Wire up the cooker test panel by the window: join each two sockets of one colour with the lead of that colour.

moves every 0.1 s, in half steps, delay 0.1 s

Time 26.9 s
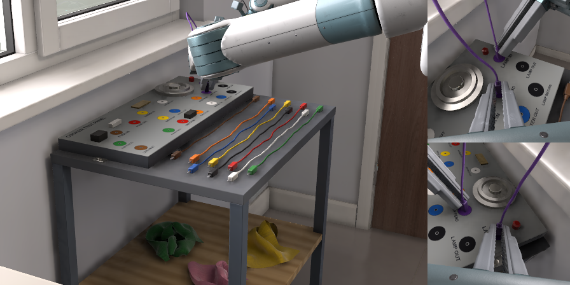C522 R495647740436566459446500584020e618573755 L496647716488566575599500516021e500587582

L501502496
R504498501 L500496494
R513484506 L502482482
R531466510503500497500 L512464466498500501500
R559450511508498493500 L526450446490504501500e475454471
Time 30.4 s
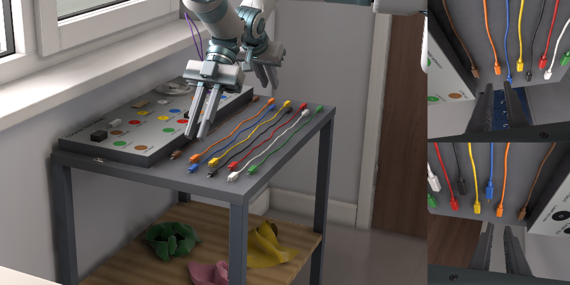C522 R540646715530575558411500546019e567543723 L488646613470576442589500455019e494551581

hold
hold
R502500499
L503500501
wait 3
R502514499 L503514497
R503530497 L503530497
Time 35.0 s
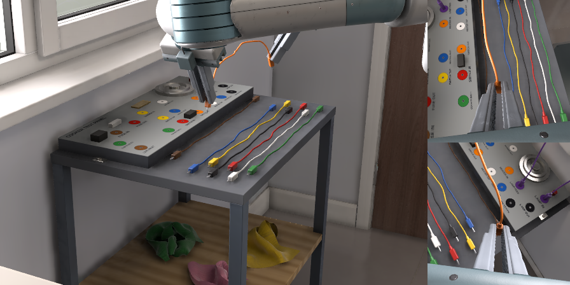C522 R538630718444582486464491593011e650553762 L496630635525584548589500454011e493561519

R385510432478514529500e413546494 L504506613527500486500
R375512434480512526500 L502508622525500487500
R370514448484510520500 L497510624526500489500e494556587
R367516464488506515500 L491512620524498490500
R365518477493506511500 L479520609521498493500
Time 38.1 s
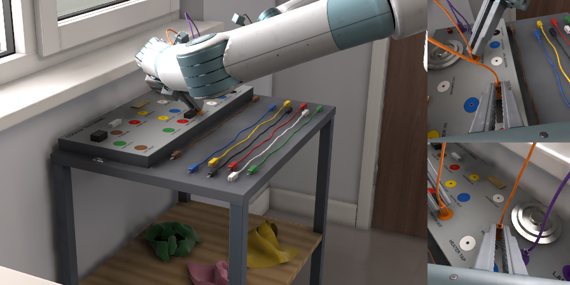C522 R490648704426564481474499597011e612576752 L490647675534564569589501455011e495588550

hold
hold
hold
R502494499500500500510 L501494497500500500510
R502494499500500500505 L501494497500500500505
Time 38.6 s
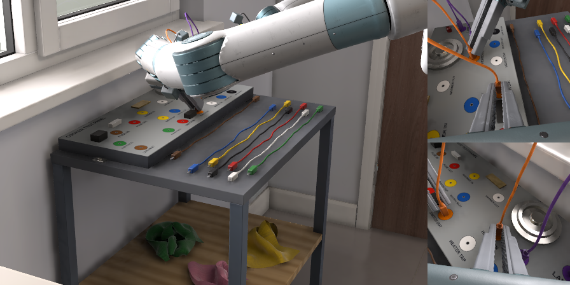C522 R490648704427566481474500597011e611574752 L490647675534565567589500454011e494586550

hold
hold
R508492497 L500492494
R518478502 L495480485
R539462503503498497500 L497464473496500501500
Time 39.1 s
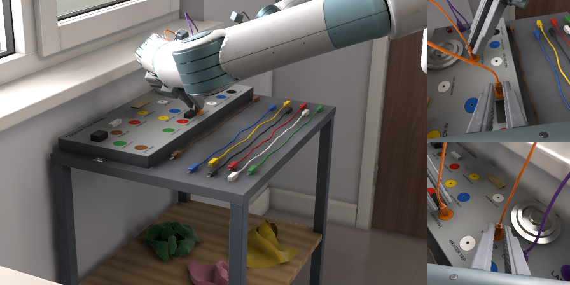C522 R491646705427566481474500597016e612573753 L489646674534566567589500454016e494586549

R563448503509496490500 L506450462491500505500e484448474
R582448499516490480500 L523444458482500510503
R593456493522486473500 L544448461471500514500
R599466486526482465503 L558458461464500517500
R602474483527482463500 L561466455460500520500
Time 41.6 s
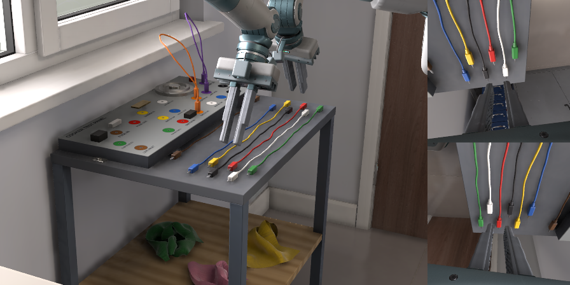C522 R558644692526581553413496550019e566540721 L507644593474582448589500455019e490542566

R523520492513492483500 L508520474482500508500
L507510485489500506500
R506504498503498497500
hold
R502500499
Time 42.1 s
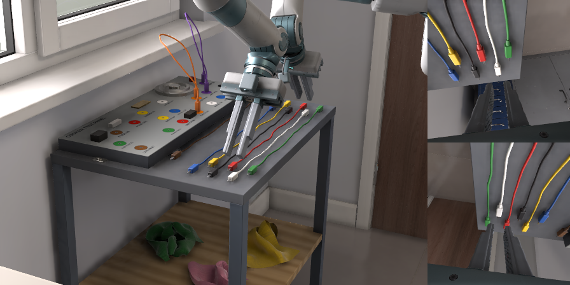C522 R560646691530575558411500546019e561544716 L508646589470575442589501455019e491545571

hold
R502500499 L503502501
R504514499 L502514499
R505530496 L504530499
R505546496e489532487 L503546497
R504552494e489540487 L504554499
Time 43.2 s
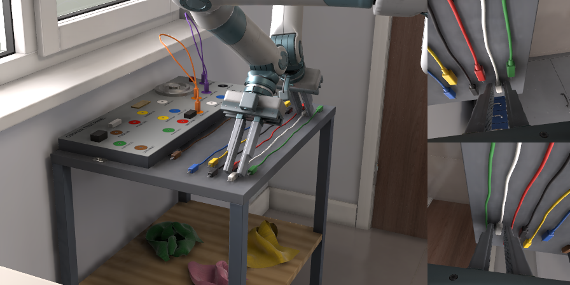C522 R561657690530575559411500546019e560552713 L508657589470575441589500455019e491553573

R502498499500500500481 L502500499502500499481
hold
hold
L502498499500500500500
hold
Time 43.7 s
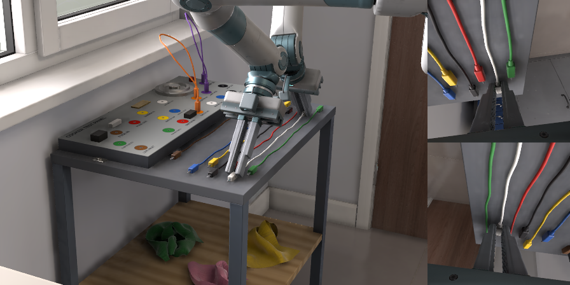C522 R561657690531575559411500546011e560552713 L508657589470576442589500455011e491553573

hold
R502488499497500503500 L503482501506498498500
R502474499492502507500 L503464501514496497500
R500454500484504514500 L500442506527494493500
R499440503477506519500 L498430511537492489500
R496438508472508523500 L494428519543490489500
R492442513471508525500 L492434524547490488500
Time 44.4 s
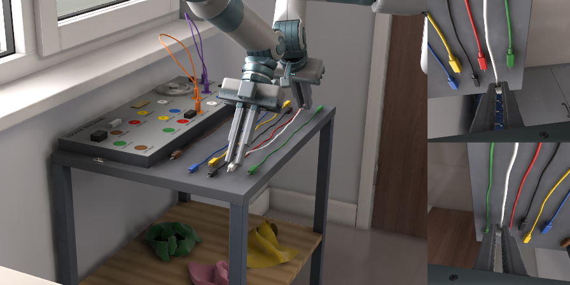C522 R560650691525583550412497548011e567543724 L508648590476585453591503458011e489543558

R490448519469508526500 L489440529547490488500
R488452519469508526500 L488444532549490487500e508464372
R488452519469508526500e604464580 L488444532549490487500
R488454519469508526500 L488446534549490487500
R488454519469508526500 L484456539549490487500
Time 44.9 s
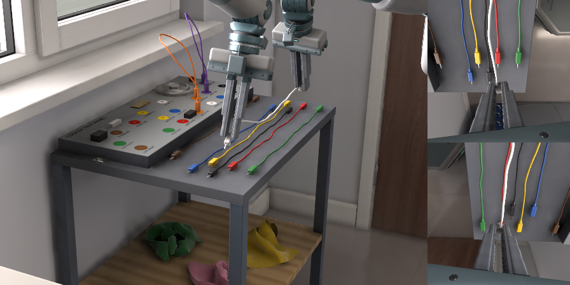C522 R558639694511595529416493554011e588534741 L506636597486598483594508467011e491536531

R486458520469508526500 L477468544549490487500
R480464522469508526500 L471482550549490487500
R476472523469508526500 L466488554549490487500
R471480525469510526500 L465492557549490489500
R467488526469510526500 L465492559549490489500
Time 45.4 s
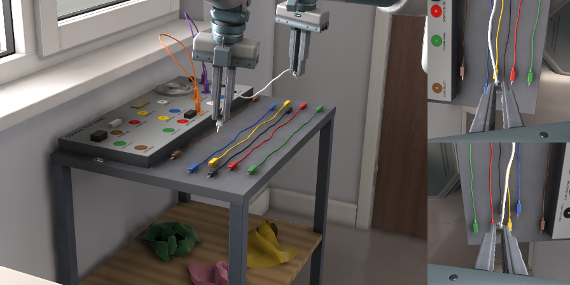C522 R554632699495600507421491561011e612535754 L500631607496599517597508477011e495541513

R463492528469508526500 L464492559549490489500
R462494530469508526500 L466494561549490487500
R462494530469508528500 L468494571547490488500
R461494528469508528500e579532519 L474496583545490489500e496540499
R461494528469508528500e569530514 L486500606539492491500
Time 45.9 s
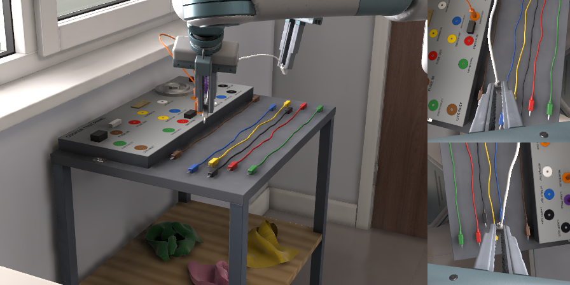C522 R546631704477596486427492567011e631542760 L493630620502587548599505486011e497550505

R459494529469510526500 L496502627535492492500
R454496520469510526500 L503506641532492493500
R446496508469508526500 L502506645530492494500
R433500483473508524500 L492508641526494495500
R418502461476508521500 L475508636520496495500
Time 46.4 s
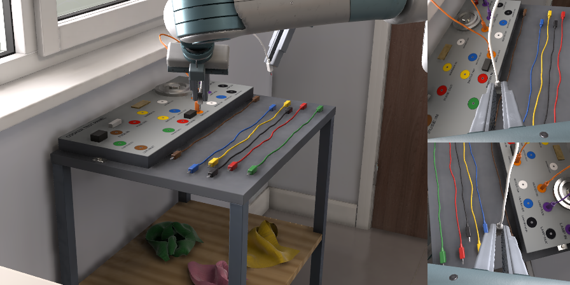C522 R536630709459585467432495573011e639548762 L491631647504574568600502492011e492559521

R408506443478506521500 L454510628514498497500
R401506435478506521500e421534487 L436512626510498499500e485528622
R399512440479506518500 L427512623
R397516449483506517500 L424512622504498501500
R400524463486504513500 L425510619504498501500
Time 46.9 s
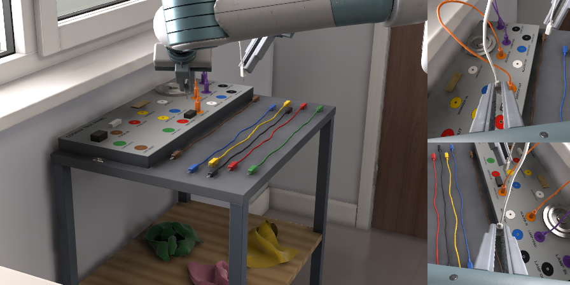C522 R516632698446572456436499577011e625556759 L480634673505567574600500494011e489566545

R409532475489504510500 L430512614
R430540487 L442522594504498501500
R455542492 L457530570
R478534497499502503500 L476532540
R492524496e487520492 L491528518
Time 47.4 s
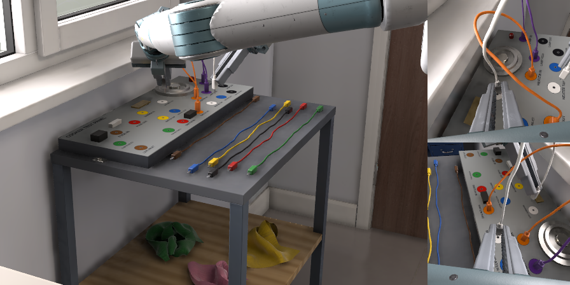C522 R501640694442566453437500578011e614565755 L467639694505565576600500494011e493576565

R499512498e490508495
L501508497
hold
hold
hold
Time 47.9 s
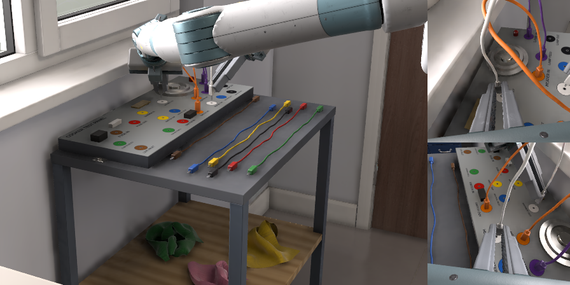C522 R500642694441566453438500578011e613565755 L466642695504565576600500495011e493578566

hold
hold
L503496497
R502498495
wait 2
R501496496
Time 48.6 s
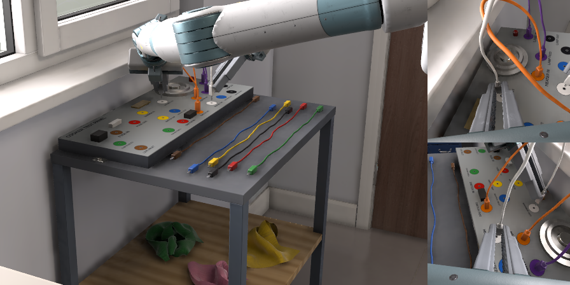C522 R500642694441566453438500578011e613565755 L466642695504565576600500494011e493578566

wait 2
R501502496 L504502499
R501506496 L506508498
R502510495 L506512498e503506509
R503514497 L503516497
R503520497 L503520497
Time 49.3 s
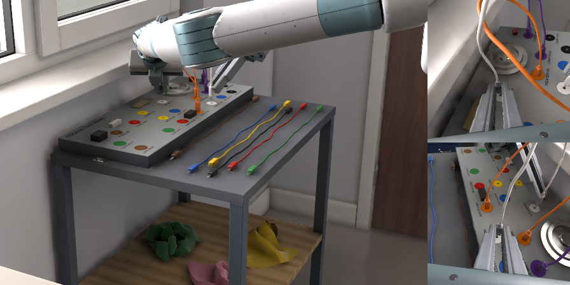C522 R500644694441566453438500578011e613566754 L467643695504565576600500494011e494579566

R501526497 L503526497
R501532497 L503534497
R501540497 L503540497
R501534497 L501536497
R501528497 L502532499
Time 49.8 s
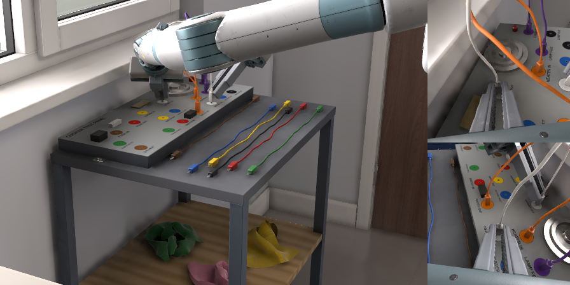C522 R500648694440565453438499578011e613570754 L467646695503564577600501495011e495583566

R501510497 L502514499
R501496497 L502496499
R501494497 L504492499
L503492497
L503492497
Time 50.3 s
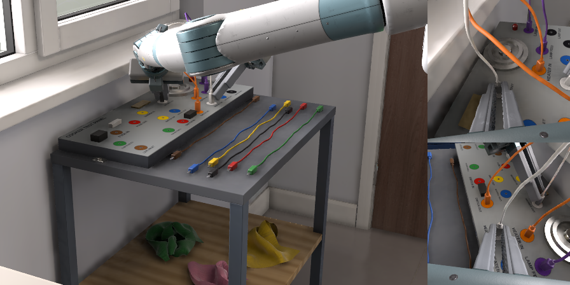C522 R500648694441566453438500578011e613569754 L467647695504565576600500494011e494582567

hold
hold
hold
R501494497500500500510 L503492497500500500510
R501494497500500500505 L503492497500500500505
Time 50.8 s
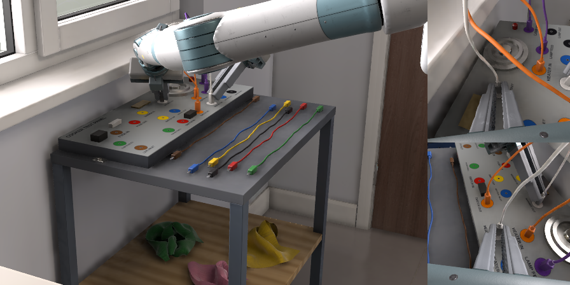C522 R500648694441566453438500578013e613569754 L467647695504566575600500495020e494581567

hold
hold
R504498499 L501498496
R510486503 L502486487
R520472510502500499500 L503470471
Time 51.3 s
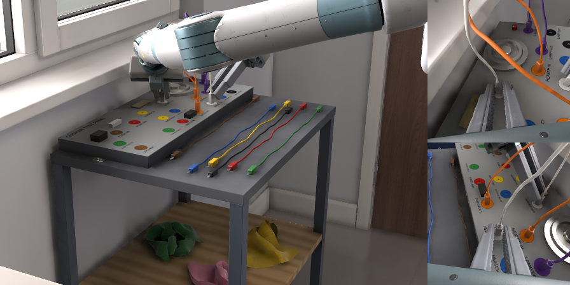C522 R500647694441566453438500578016e613569754 L467646695504566575600500495016e494581566

R536454511507498495500e519456512 L516456450494500502500e480450456
R548444504514496491503e515432514 L534450427487502505500e475426441
R554444490522494484500e496414508 L558454412475506507500e475400445
R555454476528492477500e477412495 L576466403467508507503e480394454
R553466475532490472500 L588476401461510509500
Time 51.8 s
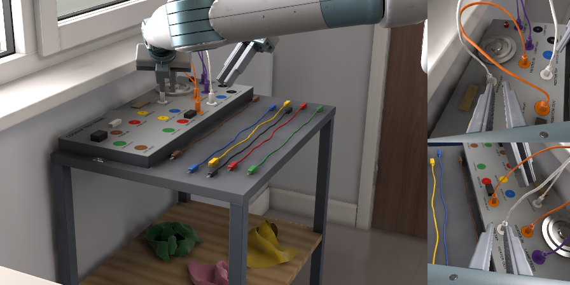C522 R509637694448574458435497576019e616555756 L475638681503574568600503492018e489565555

R548476479536490470500 L591482398459510510500
R544486491538490470500 L592484400457510511500
R539494501538490470500 L588482399457508511500
R534498507536490470500 L574482398455508511500e503420501
R534502512536490470500e431448461 L556482394455510511500e505426507
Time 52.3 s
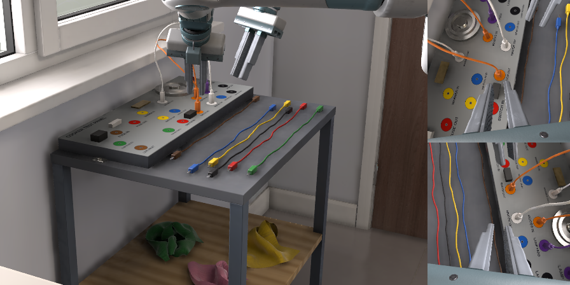C522 R518634693468592477429492570019e605541752 L492634661500590544599508485019e488546550

R532502512536492470500 L536484390453510510500e506432511
R532502512536492470500 L520484387451512511500e507434508
R534504512536490470500 L509486387451510511500
R534506513538490470500 L499488388451510513500
R534506513538490470500 L493496394451510511500
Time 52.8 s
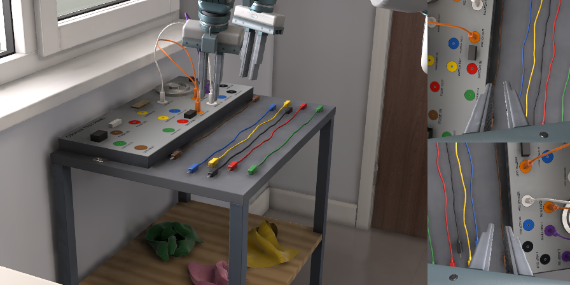C522 R524636695489599500423491563019e592532743 L496631638494599513596509475019e490533551

R536506513538490470500 L485506402451510513500
R537506515536492470500 L480516405451512511500e506480542
R536506517536492470500 L475522409451510513500
R536506517536492470500 L473524410451510513500
R538510517536490470500e435514440 L471524413451510513500
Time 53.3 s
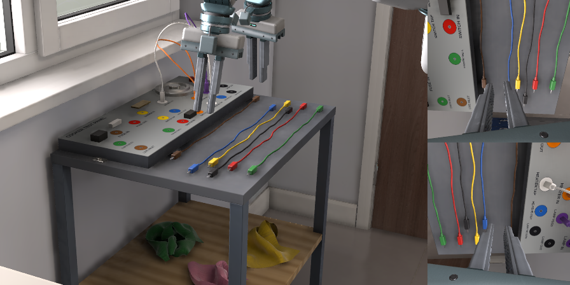C522 R531637699509596526417493555019e578528731 L492635619485597481594508465019e491528558

R536514513536490470500e438534445 L475528416451510513500e499534545
R534522512536490470500e438546443 L479532421451510513500e497550546
R531532510536490470500e438564443 L487540433452510515500e496570550
R528538507535490473500e442576444 L493544445456510513500e499578558
R524536502528492477500e453570451 L501538460463508511500e501568552
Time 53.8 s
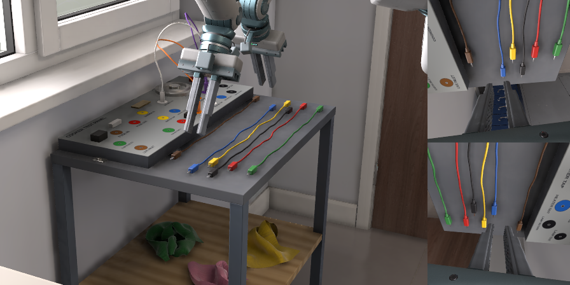C522 R538643701525583550412498548019e565537720 L487642603474583451590503457019e491538567

R517526500522494484500e465552461 L503528473473506507500
R511514500e478532474 L503514484483504506500
Re488516485
hold
hold
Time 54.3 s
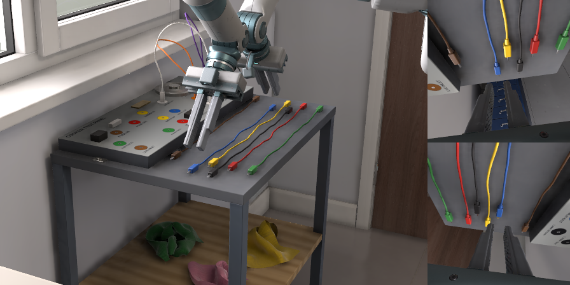C522 R540646701530575559411500546019e561544715 L488646600470576442589500454019e492544573

R500498500500500500500
hold
R502498499
hold
R503500501 L503500501
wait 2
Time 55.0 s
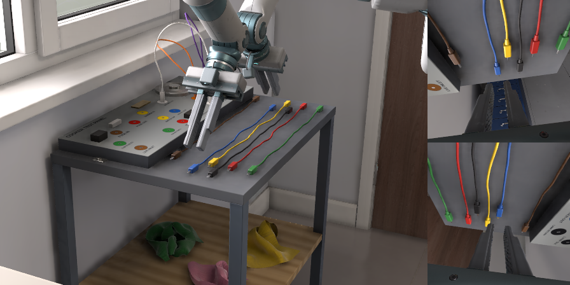C522 R540646702530575559411500546019e561544715 L487646600470576442589500454019e492544573

R503498501
hold
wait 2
R504514499 L502514499
R505530496 L501530497
R505548496 L503548497
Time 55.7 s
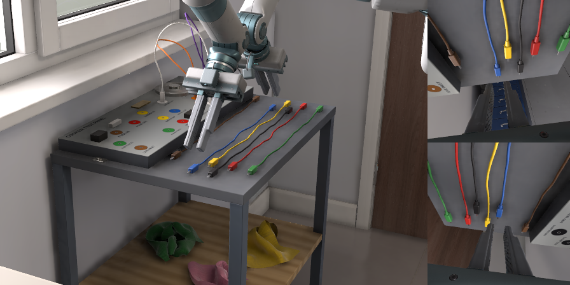C522 R540648702530575559411500546019e561545715 L488648600470576442589500454019e492546574

R503554497 L503554497
R503546497 L504544499
R503530497 L504528499
L502512499
hold
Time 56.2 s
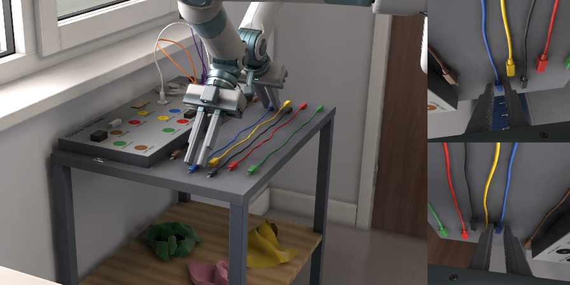C522 R540657701530575559411500546019e560552714 L488657600470575442589500454019e492552575

hold
R502500499500500500481 L502500499500500500481
hold
hold
R502498499
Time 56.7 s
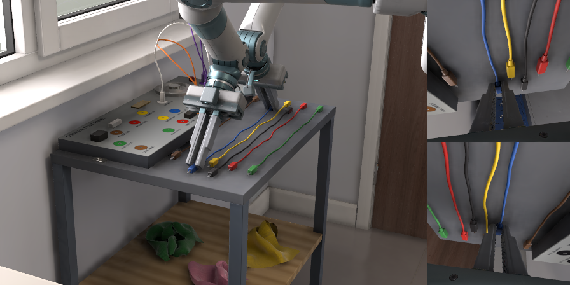C522 R540657701530575559411500546011e560552714 L488657600470575442589500454011e492552575

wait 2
R502486499497500503500 L502482499508500497500
R502470499490502508500e516470522 L503464501515500495500
R503448501482504515500 L502442506526498489500
R501434504475508519500 L505428513535496486500
R501434510470510523500 L505428520541494484500e488442394
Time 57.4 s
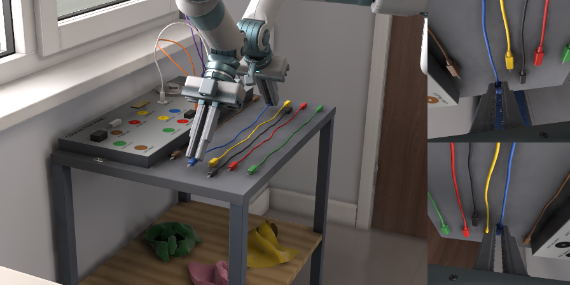C522 R540651701525582552412498547011e565545720 L488650601474583451589501455011e490545565

R501440515467510526500 L504434524545494482500e493452396
R502446518467510526500 L504442528545494482500
R500450519466508529500 L502444531547494482500
R500450519466508529500 L502444531547494482500
R500450519466508529500 L505446532547494482500
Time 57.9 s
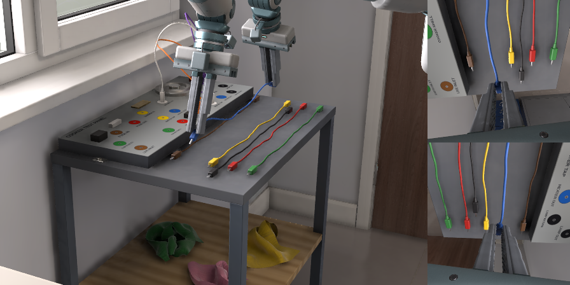C522 R540639705511595529416493554011e585535739 L488637606487597480591504460011e489537543

R500452519467510526500 L506456534547496483500
R500458519467510526500 L509468537547496483500
R500468519465510527500 L511480538547496482500
R500478517465510527500 L512488540547494482500e512532426
R502488518466508529500 L513492542547494482500
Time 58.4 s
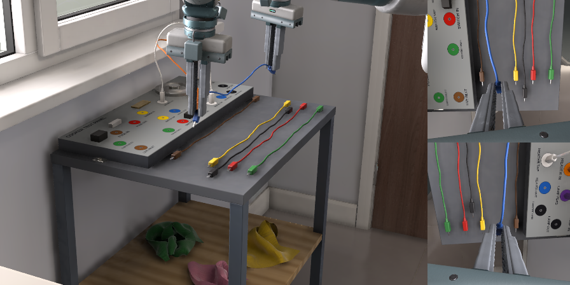C522 R540632709493600505422491562011e609536753 L490631614500599512593504464011e491541524

R502492516466508529500 L513492542547494483500
R504494518466508529500e607532533 L515492543547494483500
R502494516466510529500e600534526 L514492546547494483500
R502494516467510526500 L513494555545496482500
R499492515467510526500 L507496569545496482500
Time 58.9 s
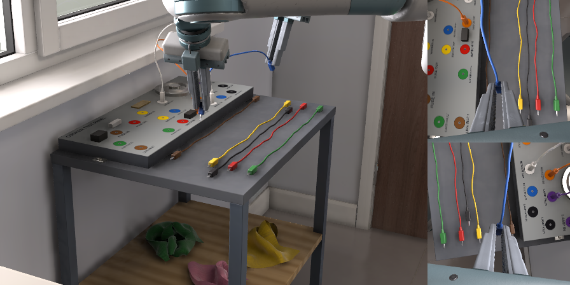C522 R540630712473595482428492568011e632543760 L493630624511589544595504469011e494550512

R494496513466510529500 L499502594541496484500
R479496507466510529500 L492506617540494486500
R452500496466510529500 L485508632536494487500e482560574
R423504480468510528500 L476510638532496489500
R400510469469508528500 L460514633525496491500
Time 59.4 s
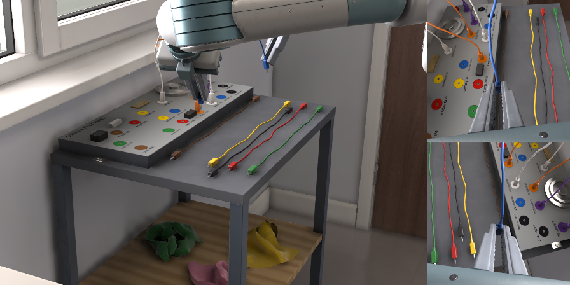C522 R533631713454581463434496575011e642551762 L491631647518573566596501473011e492562521

R386516466473508524500e429548491 L445516627517498494500
R384524471478506521500 L436520620512498498500
R391534479482506515500 L433522612508498499500
R416540485489504510500 L445528591e503546605
R444544490 L460534567504498499500e506538585
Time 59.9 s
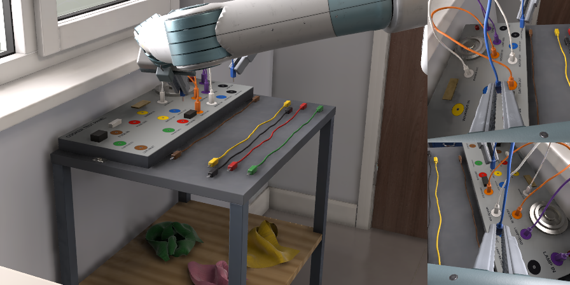C522 R511636708442567453437500578011e628562759 L478636672520566572596500473011e491574543

R470538493 L477534538e508532554
R488528496 L491528516
R497514497 L499516503
L501508497
R501500497
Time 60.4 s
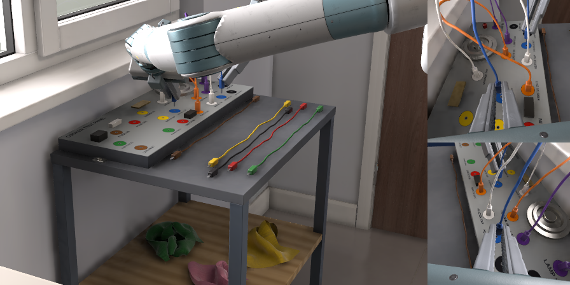C522 R507642708441566453437500578011e624567758 L475642677520565573597500474011e492578549

hold
hold
hold
hold
R501496496 L501496497
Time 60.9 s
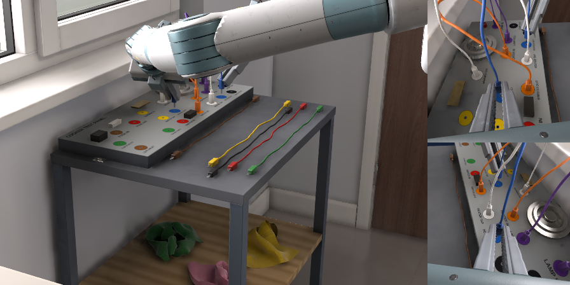C522 R507642708441566453437500578011e624567758 L475642677520565573597500474011e492578549

hold
hold
hold
R501502496 L503502497
R500508494 L503508497
R500514494 L503514497
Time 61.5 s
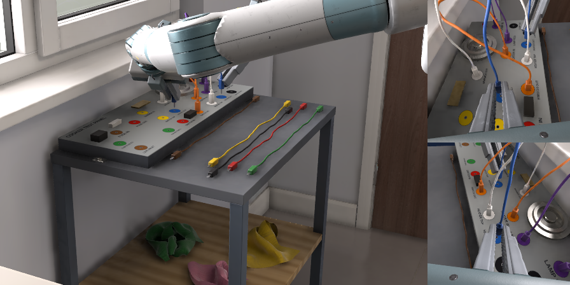C522 R507643707441566453437500578011e624567758 L475642677520565573597500474011e492579549

R501516496 L501516497
R501520497 L501522497501500502500
R501526497 L501528497
R501534497 L501534497
R501542497 L501538497
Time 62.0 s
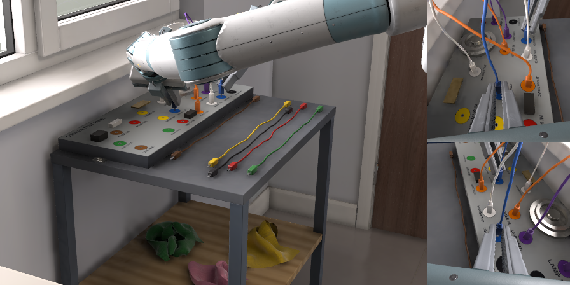C522 R507646707441565453437500578011e623570757 L475646676519565574597501474011e493582550

R501536497 L501534497
R501532497 L501526497
R501510497 L501510497
R501496497e490482501 L501496497
R501494497e490480501 L501494497
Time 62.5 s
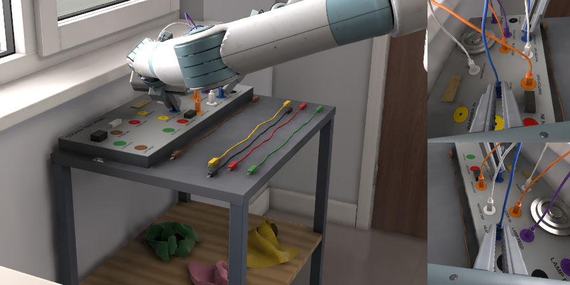C522 R507648707440565453438500578011e623572757 L475647676519564574597501474011e494584550

hold
hold
hold
R501494497500500500510 L501494497500500500510
R501494497500500500505 L501494497500500500505
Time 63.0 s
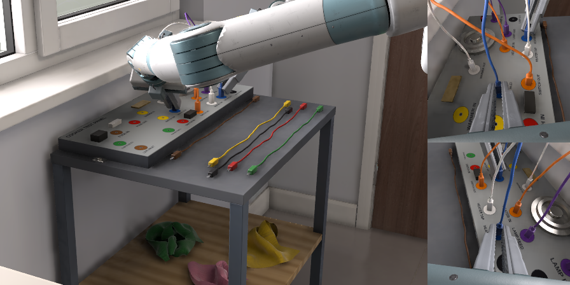C522 R507648707441566453437500578021e623570757 L475647677520565573597500474019e493583550

hold
hold
R506490500 L501490491
R515476507 L498476482e494484489
R531458510505500496500 L504460463494500502500e488458472
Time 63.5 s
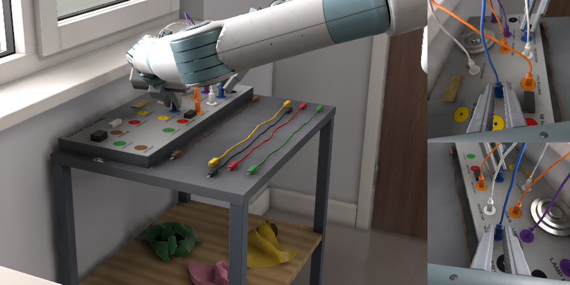C522 R507646707441566453437500578016e624569757 L475646676520565573597500474016e493581549

R546444509512498492500 L520448442487502505500e483430457
R556442495520494485503 L544448427475502509503
R559448480530492477500 L568454421466504512500
R557460474534490471500 L584464420459506516500
R553472477537490468500e449410488 L588472418453506518500
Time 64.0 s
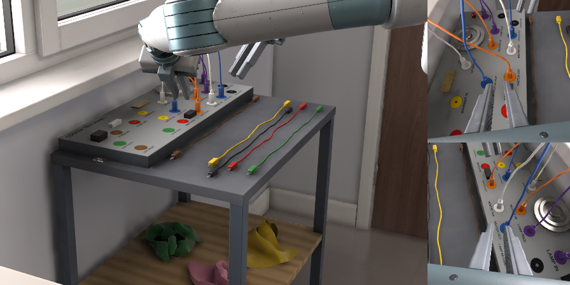C522 R518636706451578461434496575019e626553759 L484636662516578561596502472019e489562540

R549484487539490467500e441424483 L578476420452506519500
R545492497539490467500e435434478 L559478420451506517500
R544500504541490466500e432448475 L541482418451506517500
R541502507539490467500e428450470 L527482419451504517500
R541502507539490467500e425454467 L518484419451506517500
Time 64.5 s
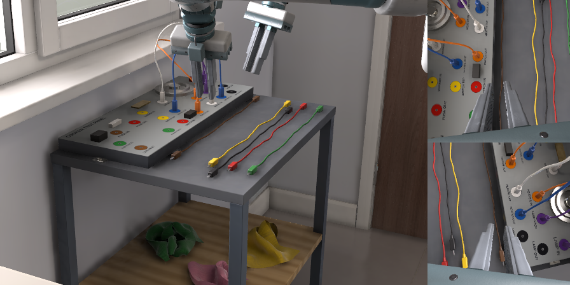C522 R527634705473595483428492569019e614540756 L496632646506595532595505468019e489542544

R542504506539490467500e424456463 L514488419451506517500
R542504506539490467500e420458458 L511494422451506517500
R543506508539488467500e415462451 L506504426452506519500
R541506509539490467500 L503514431452504519500
R543508508539490467500 L500520432453504518500
